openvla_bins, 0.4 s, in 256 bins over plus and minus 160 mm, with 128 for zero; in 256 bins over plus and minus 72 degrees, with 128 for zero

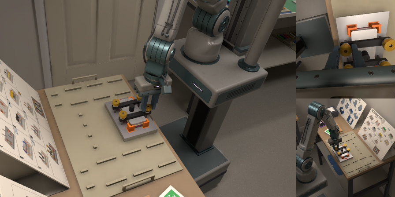R 1 26 975, -15 74 66, -89 18 -41, 25. Base. Camera 746, 14 -74 -66

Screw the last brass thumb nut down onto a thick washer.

128 128 128 116 191 184 35 128 128 128
